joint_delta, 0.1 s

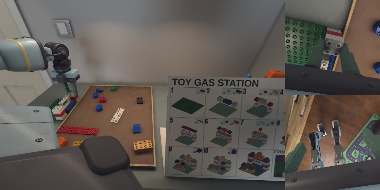R joints 139 39 -79 129 -64 98 -86, 339 -136 178, 0 0 -100, 0 -100 0, 110. L joints 90 117 -72 87 -76 82 21, 221 731 65, 0 0 -100, 76 -65 0, 30. Torso joints 366. Base. Head 53 34. Camera 182 70 425, 50 66 -57, 80 -60 0

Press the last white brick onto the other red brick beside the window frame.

R501495499497500500502500 L498493482494500486497470 B500500500
